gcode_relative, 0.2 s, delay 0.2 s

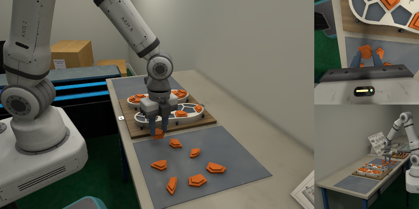R 367 -236 51, 0 0 -100, 99 -15 0, 33. Base. Camera 27 -656 456, 54 68 -50, 79 -61 2

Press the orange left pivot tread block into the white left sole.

G91 G1 X43.5 Y11.7 Z7.0 A0.1 B-0.8 C-11.4 S29.8
